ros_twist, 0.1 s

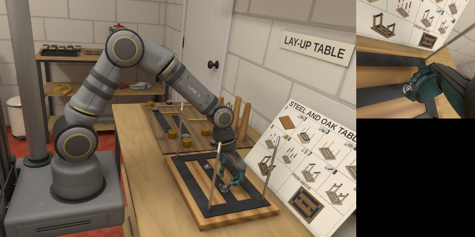R 497 -64 75, -15 26 -95, 68 -67 -29, 23, tips 13 22 105, 20 57 105, 5 57 105. Base. Camera 90 -668 571, 32 86 -40, 95 -31 9

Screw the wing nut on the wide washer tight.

twist: {linear: {x: -0.007, y: 0.003, z: 0.000}, angular: {x: -0.02, y: 0.02, z: 2.24}}
gripper: {position: 0.015}
thumb: {thumb_x: 0.005, thumb_y: 0.051, thumb_z: -0.020}
index: {index_x: -0.005, index_y: -0.017, index_z: -0.010}
middle: {middle_x: 0.000, middle_y: -0.012, middle_z: -0.010}
cmd_vel: {linear: {x: 0.000, y: 0.000}, angular: {z: 0.00}}
